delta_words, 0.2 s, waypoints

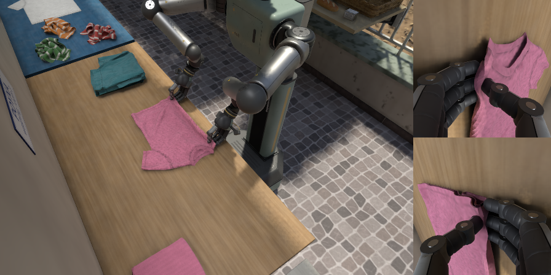R -182 1030 1124, -54 76 -36, 63 65 42, 0, tips 0 -7 143, 23 11 147, 0 11 145, -23 11 147. L 13 1029 834, -54 76 -36, -63 -65 -42, 1, tips 0 7 143, 23 -12 147, 0 -11 145, -23 -11 146. Base. Camera 1898, -1 77 64, 100 1 0

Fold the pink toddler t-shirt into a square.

R right 1 away 1 close 1t500511494i500500500m500485493r500500500 L right 1 away 1 close 1t500490495i500501499m500515492r500500500 B500500500
